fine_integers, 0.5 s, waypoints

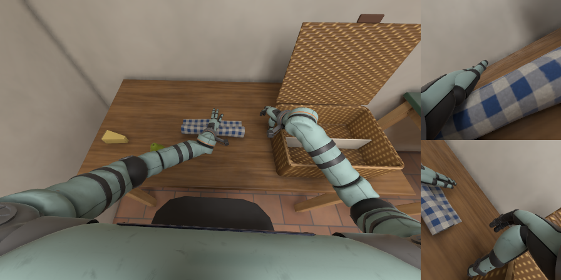R 483 -211 122, 17 3 -99, 96 23 17, 75, tips 12 -5 104, 18 83 105, 3 83 105. L 545 -16 -5, 44 -31 -84, -90 -13 -42, 25, tips 47 -87 62, 22 -121 81, 3 -129 86. Base. Camera 69 2 651, 51 3 -86, 5 -100 0
48261,-21059,12198,18722,23774,1969,7535,1224,-502,10448,1811,8276,10512,331,8311,10530,54534,-1562,-532,-21440,20192,-8494,2487,4706,-8736,6227,2248,-12072,8137,333,-12894,8597,0,0,0

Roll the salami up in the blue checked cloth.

48221,-21032,12241,18719,23772,1966,7512,1233,-491,10452,1804,8232,10503,337,8333,10530,46919,-1267,2950,-21390,20141,-8657,2513,4699,-8797,6230,2206,-12064,8150,333,-12942,8499,2,-12,0
